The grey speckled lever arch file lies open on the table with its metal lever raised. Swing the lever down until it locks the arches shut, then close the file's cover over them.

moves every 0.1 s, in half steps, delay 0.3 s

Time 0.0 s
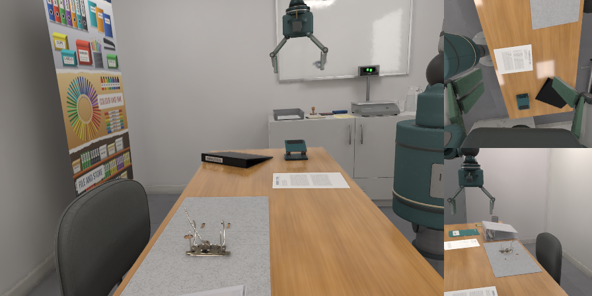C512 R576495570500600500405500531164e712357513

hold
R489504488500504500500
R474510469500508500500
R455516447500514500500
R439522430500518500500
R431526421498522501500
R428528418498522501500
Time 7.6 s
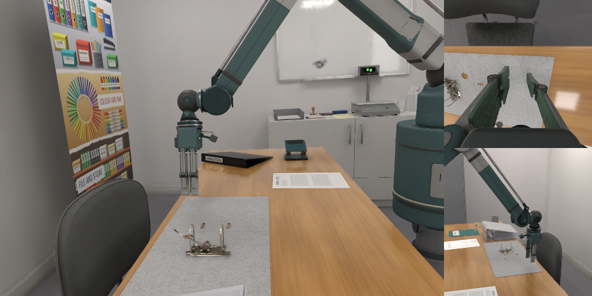C512 R469591521497598480513520597045e578408529

hold
hold
hold
R500500500
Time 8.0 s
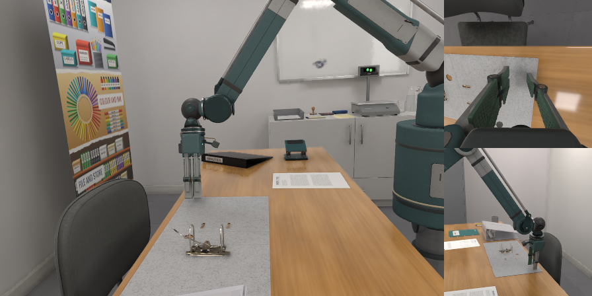C512 R470598531497598479513521597045e575412535

hold
R498506499
R498516499
R498520499
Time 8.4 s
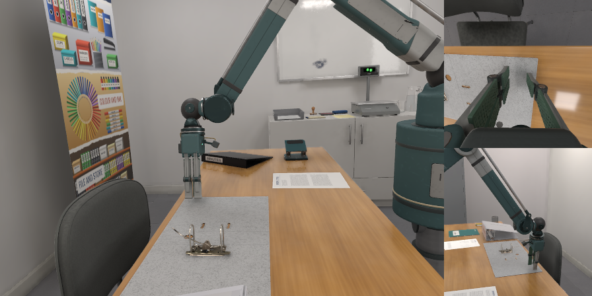C512 R470598531497598479514521597045e575412535

R498512501
R489504501500496500500
R475504501500494500500
R462504501500490500500
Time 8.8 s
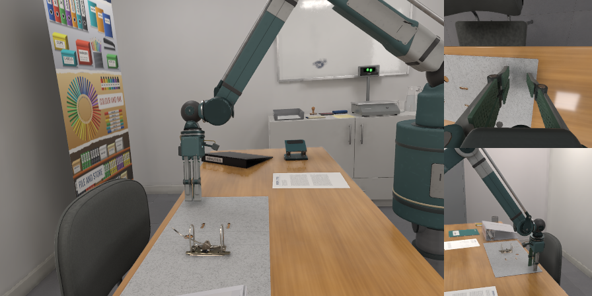C512 R470600531497598479513521597045e574414535

R451504502499488502500
R449504502499488502500
R458504500499490502500
R471498500493494502500
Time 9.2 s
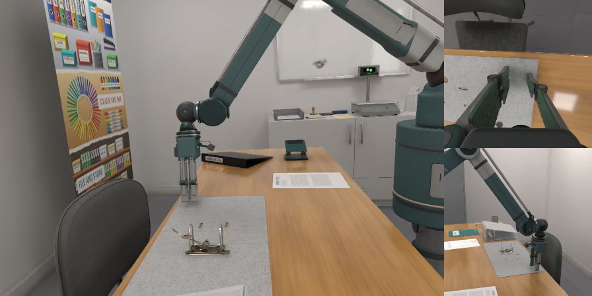C512 R465601531499598480509520598045e572417535

R487486502480498503500
R489478516470500504500
R481478530463500504500
R470486539460500503500
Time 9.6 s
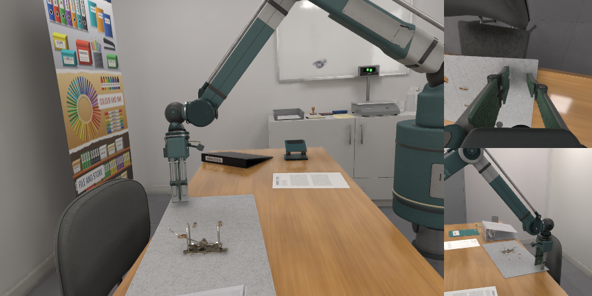C512 R457600531501598478502522598045e568422535

R464492546460500501500
R464498544462500501500
R473504534468500503500
R485504523479502502500
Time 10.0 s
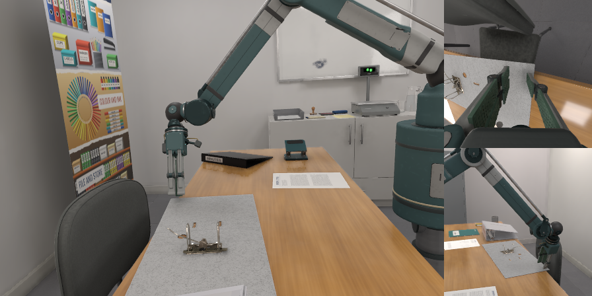C512 R453596535500591459502541591045e567427547

R493502508489502501500
hold
R500500500
hold
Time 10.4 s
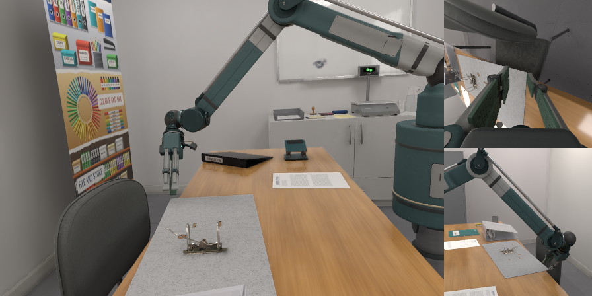C512 R447596544499578437501563578045e563439558

R499508502496500501500
R498524506485500500500
R498536501484500499500
R500536487
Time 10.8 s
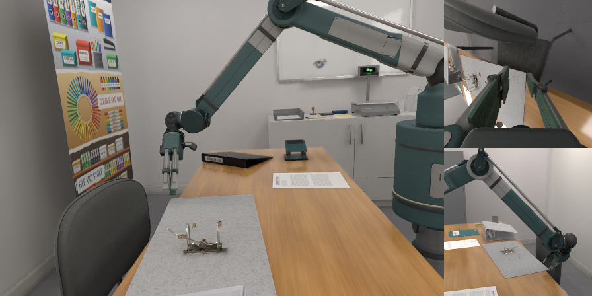C512 R446596544499577436502564577045e563440559

R501526475
R500514473
R499494477
R500472487
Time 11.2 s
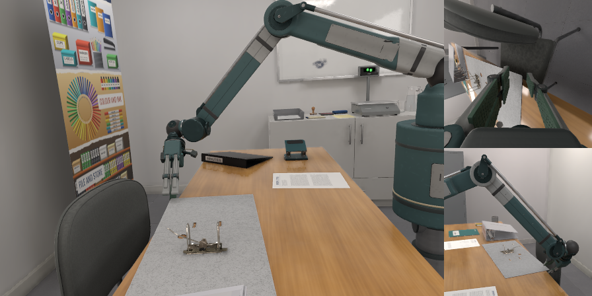C512 R446603543499571429501571571045e560449562

R502448494
R500430492
R500416485499500502500
R500406479499502504500
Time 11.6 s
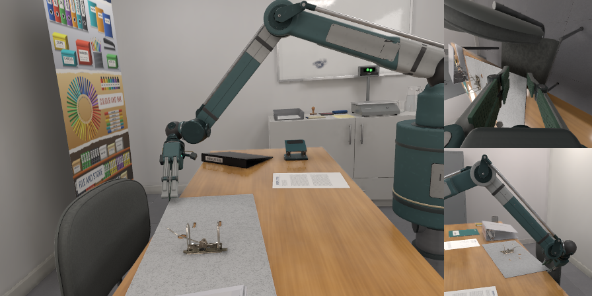C512 R446602539499571430502570571045e560447560

R501402469498506506500
R499406460498508508500
R499408454497510510500
R499412448499512512500
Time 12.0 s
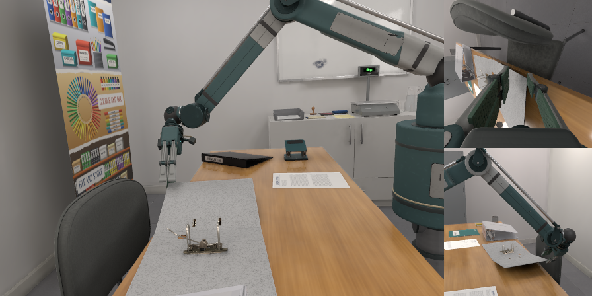C512 R446584536498571430501570571045e565433556

R499418439500514513500
R498426435504514514500
R501436434513512514500
R507448435523510513500
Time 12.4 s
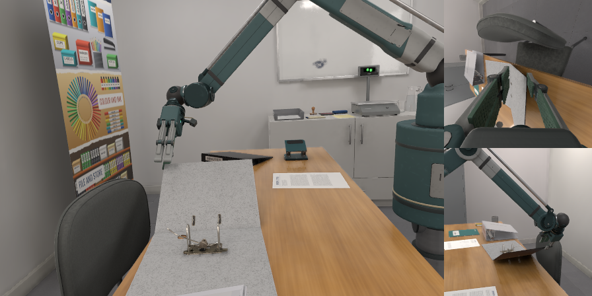C512 R446563526488571431501570572045e576415549

R512456433530510513500
R517462434531510513500
R528466435531510515473
R538472434533508516500
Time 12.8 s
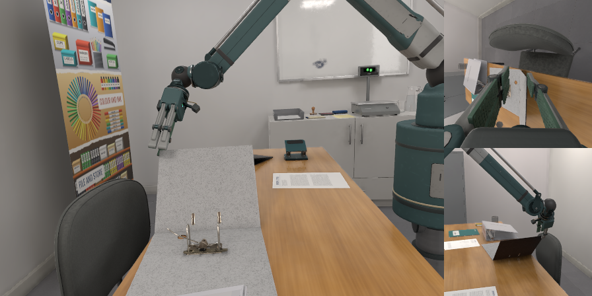C512 R446549512475576440501562579045e589398538

R551476434532508518500
R563482435530508519500
R578486442528506519500
R586490448524504518500
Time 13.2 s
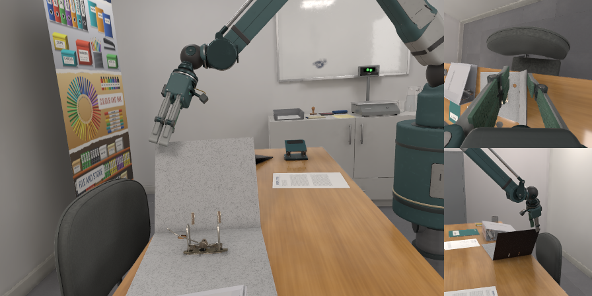C512 R452541498464585462501541591045e605383524

R593494454520504516500
R595500461516502515500
R595510468513502514500
R595520474509502513500
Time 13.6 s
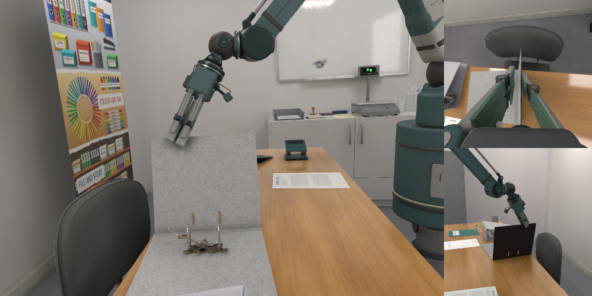C512 R468538485449584483502521598018e623373513

R594530478507500511500
R594536484506500508500
R593540488504502507500
R592544492504502507500
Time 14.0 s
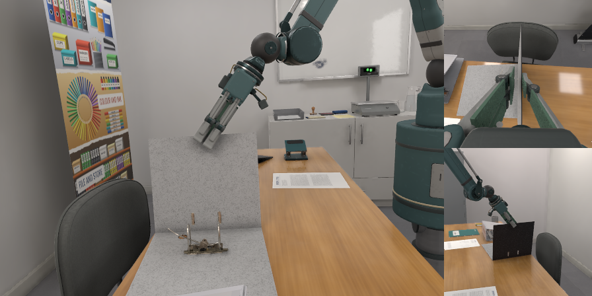C512 R487539478439579492502512599018e635367508

R581540495503500505500
R559530499501500502500
R534520499
hold
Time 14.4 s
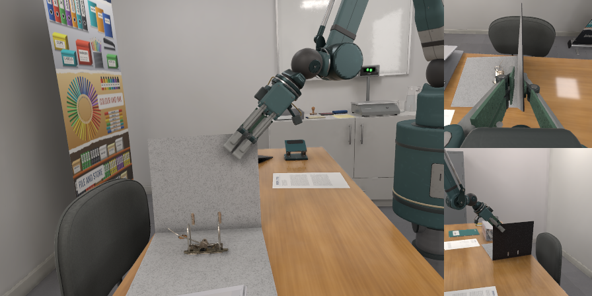C512 R511548475430572496502507600018e637367503

R500504500
hold
R500500500499500498482
hold
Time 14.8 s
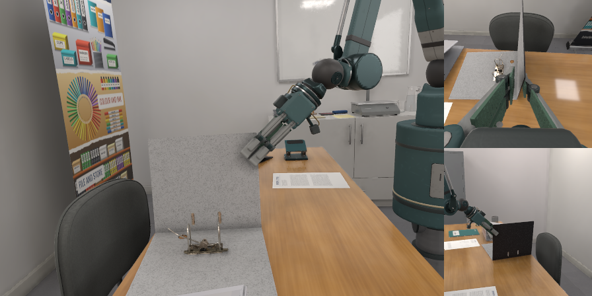C512 R520552474428569497502507600018e635368500

R499500502500500500500
hold
hold
hold
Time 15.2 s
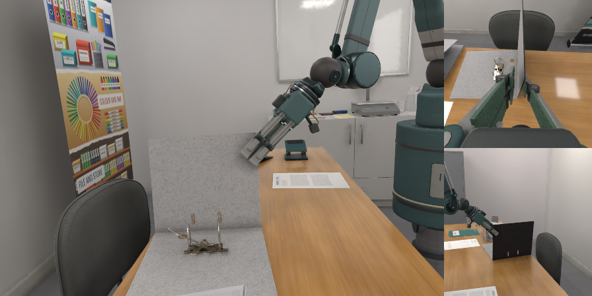C512 R520552474429571496502507600018e635368500

hold
hold
R500486479510500501500
R498472456521500500500
R499464433529500500500
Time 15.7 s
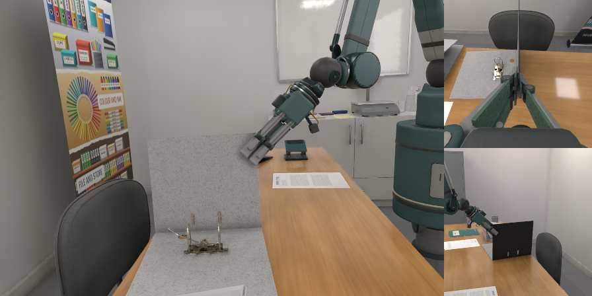C512 R520552474429571496502507600002e635368501

R497462420533500501500
R497466405535498502500
R495474403534498504500
R495486398534498504500
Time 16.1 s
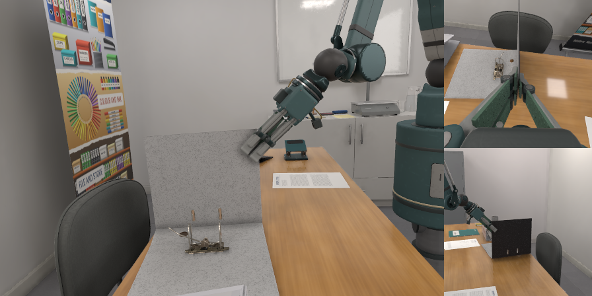C512 R520548468430572505503496600002e641367496

R495496396534498504500
R495506396535498502500
R496516401535498502500
R496528407535498500500
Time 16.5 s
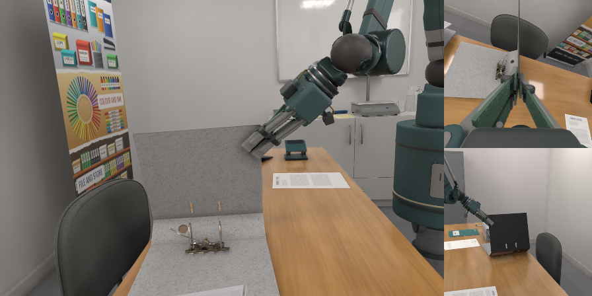C512 R519541448431568525502468595002e642370481

R495536411537498501500
R497544420537498501500
R496550428535500500500
R497554439534498499500
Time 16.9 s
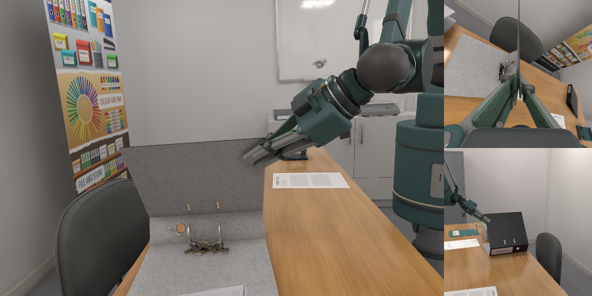C512 R519544423431557544501440580002e634382459

R497558445534498499500
R497560455534498499500
R497562462536500498500
R498558472532500499500
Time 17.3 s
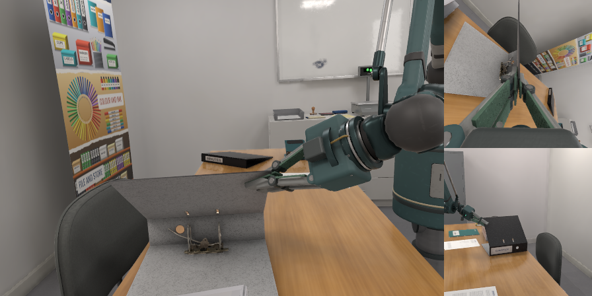C512 R518554407431542559501420559002e626402435

R499550481525500499514
R501530490515500498500
R499512496
R500500500501500498500
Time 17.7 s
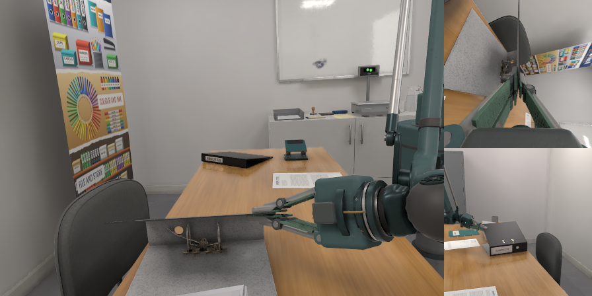C512 R518567398431525568501407536002e620426418

R499500502501500498529
R499510498504498493500
R497526495510496482500
R496538493516496473500
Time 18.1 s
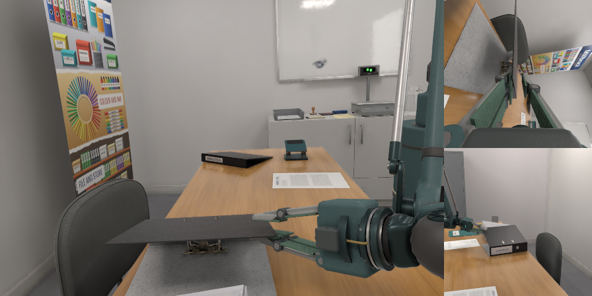C512 R518571396431520569501404529020e618433414

R493542494519496470500
R493548496520496468500
R494554500518496468500
R493556502517496470500
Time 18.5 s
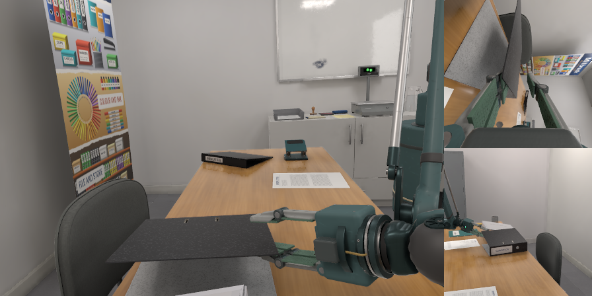C512 R518576396432523570489403521049e617436413

R495550509514496473500
R501536525509496471500
R507514548502498465500
R515502569499500462500
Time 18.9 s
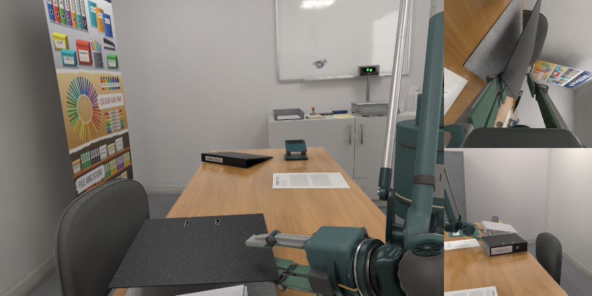C512 R516588395436527572466406505049e613444411

R523498586497500462500
R527494593496502463500
R529488594496502463500
R519488583499502462500
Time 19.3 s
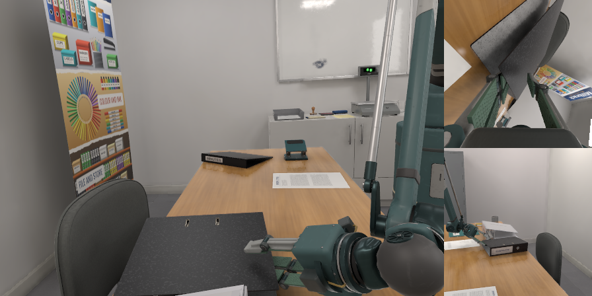C512 R518593405442539572444417500049e611439416

R504490566499502462500
R493498544500502473500
R496504528
R499508518501502498500
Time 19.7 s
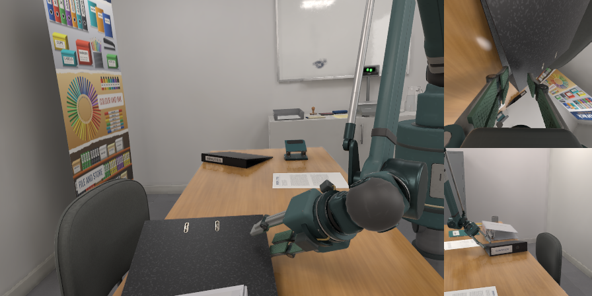C512 R523591425455554571424436501049e608423429

R501504519
R500504521
R499504516
R499504510
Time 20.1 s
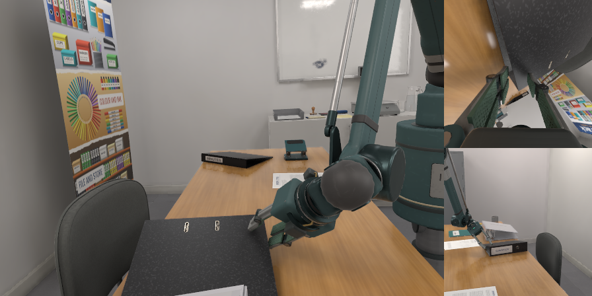C512 R522591432462559571416445501049e606420434

hold
hold
R500496500
R506488500
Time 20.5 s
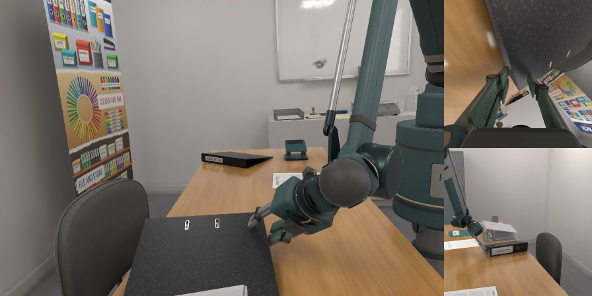C512 R522591435462559571416445501049e605419436

R527484493
R550486488
R568482481
R578472477500500500522
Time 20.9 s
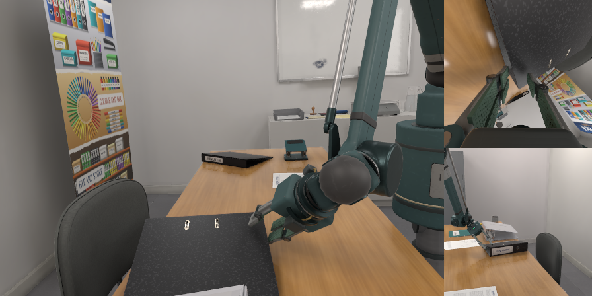C512 R524589435463559571416445502049e606418436

R575454478
R561442483
R539448487
R521464494
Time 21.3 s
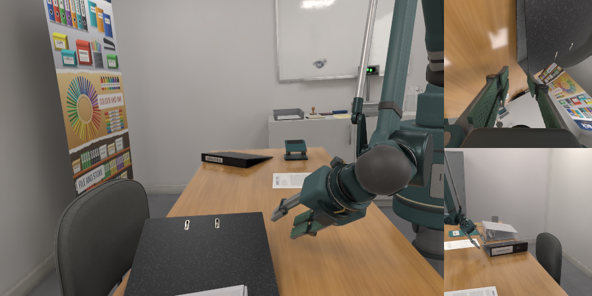C512 R537585432462559571416445501049e614412434

R507482498502502499500
hold
hold
R500500500
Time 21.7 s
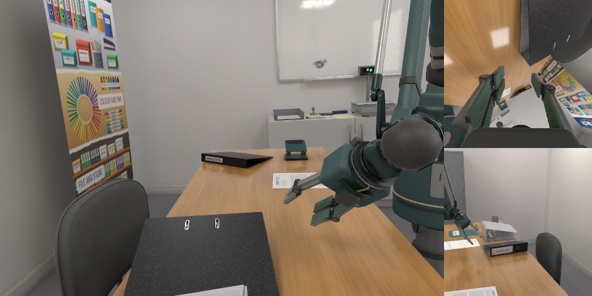C512 R546575429462560571416445502070e623403437

hold
hold
hold
hold
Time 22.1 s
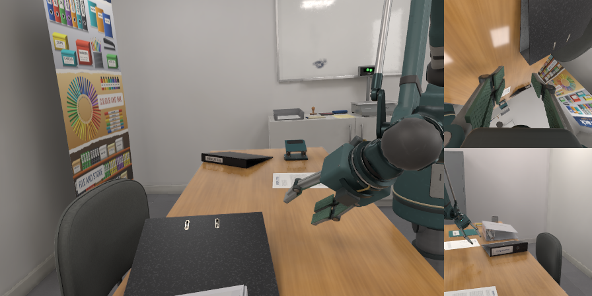C512 R547574429463559571416446502071e624403436

hold
hold
hold
hold
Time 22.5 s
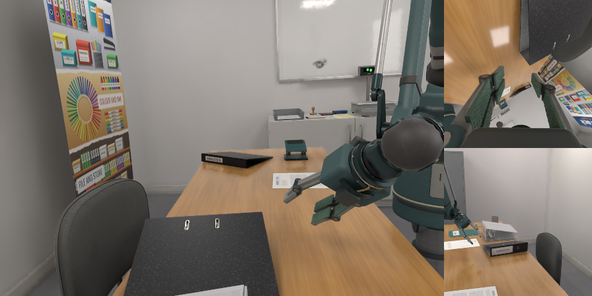C512 R547574429463559572416446502071e624403436

hold
